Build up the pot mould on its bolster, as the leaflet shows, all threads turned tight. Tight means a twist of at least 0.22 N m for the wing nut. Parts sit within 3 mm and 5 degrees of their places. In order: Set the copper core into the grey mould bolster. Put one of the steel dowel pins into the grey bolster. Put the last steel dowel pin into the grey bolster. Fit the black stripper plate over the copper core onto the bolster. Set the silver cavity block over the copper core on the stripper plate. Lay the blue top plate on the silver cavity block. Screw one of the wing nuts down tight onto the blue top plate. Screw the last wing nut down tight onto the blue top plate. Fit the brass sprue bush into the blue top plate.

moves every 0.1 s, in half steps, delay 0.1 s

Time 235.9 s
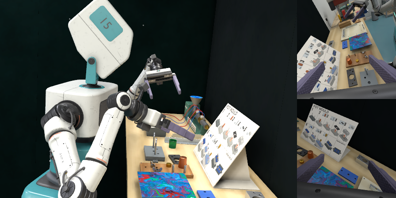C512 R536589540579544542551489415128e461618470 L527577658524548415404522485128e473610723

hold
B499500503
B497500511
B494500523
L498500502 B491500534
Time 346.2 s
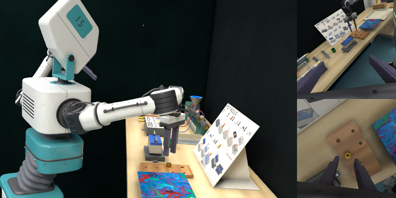C512 R534636606500600500437500422044e519562532 L425577703577548458443522421128e341610709

hold
R500504500
hold
hold
R500514500
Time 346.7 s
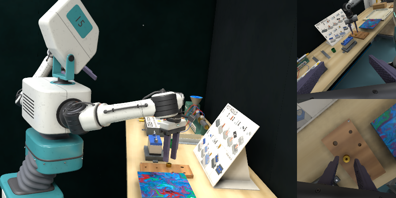C512 R534639605500600500435500424044e519563533 L425577703577548458443522421128e341610709

R499528501
R500532500
R500526500501500499500
R500516500
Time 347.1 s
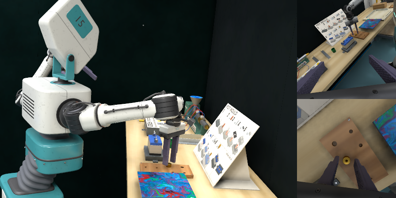C512 R534644606500600500435500424044e520565533 L425577703577548458443522421128e341610709

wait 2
R500500500500500500460
R500500500500500500460
R500500500500500500460
hold
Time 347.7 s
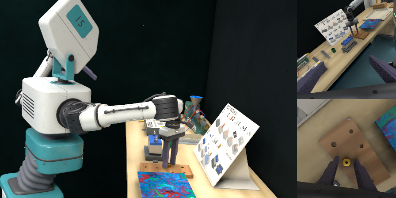C512 R534646606500600500435500424044e520566533 L425577703577548458443522421128e341610709

R500500500500500500462
hold
hold
hold
R500486500
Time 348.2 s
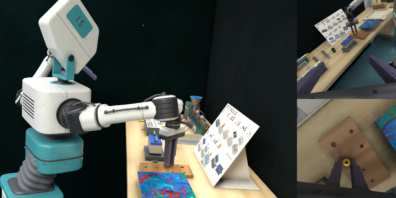C512 R534646606500600500435500424021e520566533 L425577703577548458443522421128e341610709

R500472500
R498452504
R495436510
R490426528
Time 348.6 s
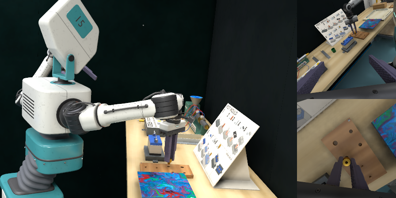C512 R534636607500600501435501424021e519562533 L425577703577548458443522421128e341610709

R483424546e491456544
R476432563e492458562
R472446572
R469460581
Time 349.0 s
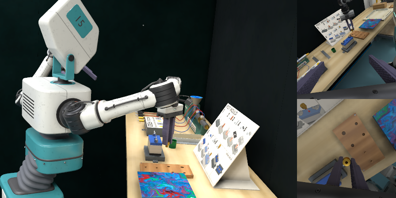C512 R529622619500600500435500424021e517554545 L425577703577548458443522421128e341610709

R468466587
R468474589
R468484587
R472496575
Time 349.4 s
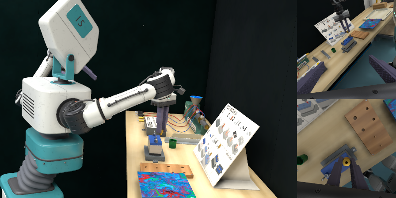C512 R522616638500600500435500424021e514552564 L425577703577548458443522421128e341610709

R476508560
R487524536
R495536515
R500538503
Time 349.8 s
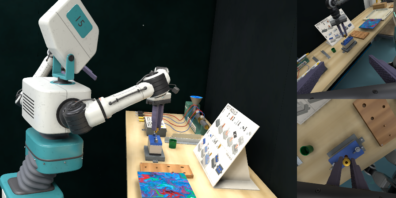C512 R519620647500600500435500424021e512554572 L425577703577548458443522421128e341610709

R500530500
hold
R500504500
R500500500
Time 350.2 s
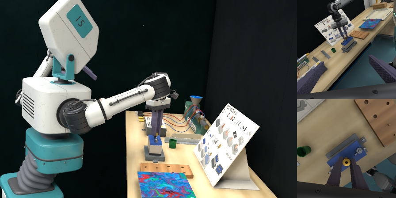C512 R519624647500600500435500424021e513555572 L425577703577548458443522421128e341610709

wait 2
R500506500
R500512500
R500522500
R500528500
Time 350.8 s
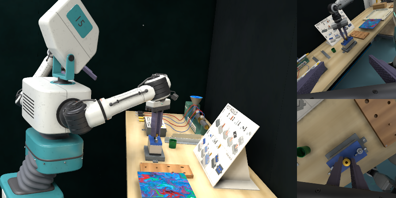C512 R519627647500600500435500424021e514556572 L425577703577548458443522421128e341610709

R500530500
R500534500
R499532499
hold
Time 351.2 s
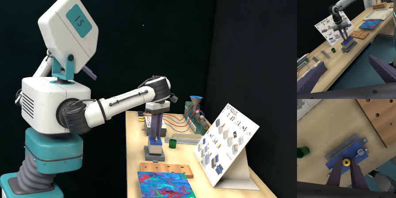C512 R519629647501600501435501424021e514557572 L424577702577548458443522421128e341610709

hold
R500512500
R500498500
R500496500
hold
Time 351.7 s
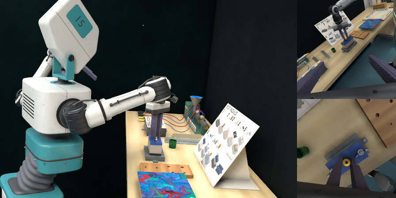C512 R519629647500600500435500424021e514557572 L425577703577548458443522421128e341610709

hold
hold
R499496499500500500511
hold
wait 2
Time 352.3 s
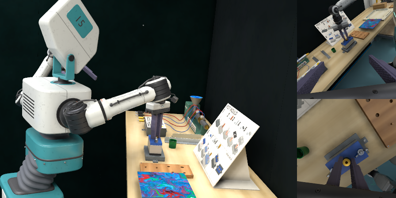C512 R519628647500600500435500424032e514557572 L425577703577548458443522421128e341610709

R500500500
R501490501
R500476500
R502454496
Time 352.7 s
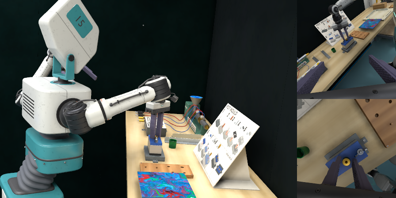C512 R519627647500600500435500424032e513556572 L425577703577548458443522421128e341610709

R505434490500500500512
R512424478
R521426464
R526436454
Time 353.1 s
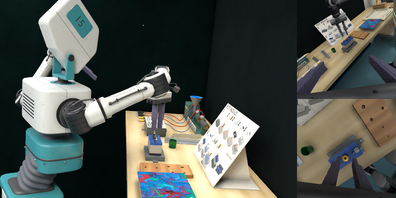C512 R521612644500600500435500424041e512550568 L425577703577548458443522421128e341610709

R526452451
R520468463
R514480476
hold
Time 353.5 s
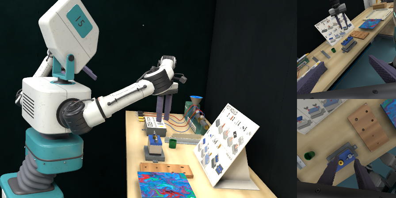C512 R525603635500600501435500424044e513547561 L425577703577548458443522421128e341610709

R503498497
hold
hold
hold
